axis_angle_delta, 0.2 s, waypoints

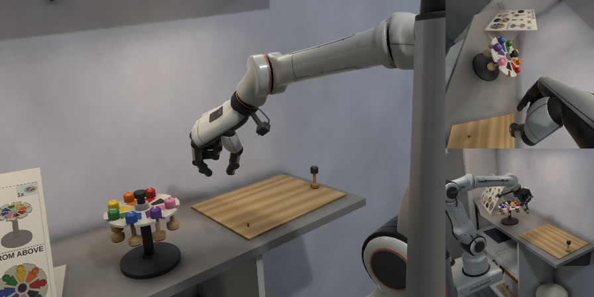R 517 86 175, 37 -28 -88, 62 79 0, 19, tips 21 38 177, 22 95 178, 9 61 105, -14 58 92, -31 56 85. Base. Camera -257 548 469, 82 -51 -26, -55 -83 -10

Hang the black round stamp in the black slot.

position: 2.3 -14.7 -2.0; rotation: -0.11 0.00 -0.99 9.2; gripper: 1.8; thumb: 0.0 -0.1 0.0; index: 0.0 0.0 0.0; middle: 0.0 0.0 0.0; ring: 0.0 -0.1 0.1; little: 0.1 0.0 -0.1
base: 0.0 0.0 0.0
